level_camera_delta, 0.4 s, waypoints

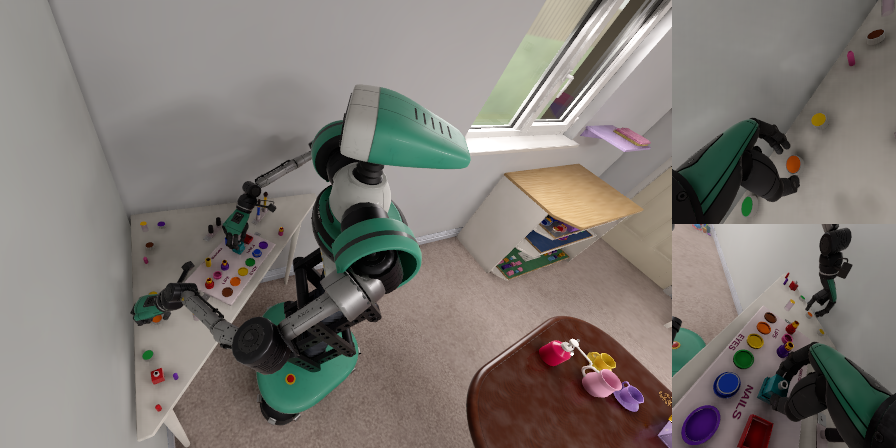R -166 964 769, 2 100 -4, -39 -3 -92, 24, tips 16 26 125, 24 65 126, 7 66 125, -10 42 59, -21 41 53. L -350 984 454, -1 100 0, 100 1 -1, 41, tips 15 -19 125, 23 -74 125, 7 -75 125, -10 -40 66, -22 -39 60. Base. Camera 1019, 16 70 70, 97 -23 0

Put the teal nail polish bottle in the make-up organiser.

R500510500500500500485t500502500i500499500m500499499r500499501l500500500 Lt500500500i500500500m500500500r500500500l500500500 B500500500
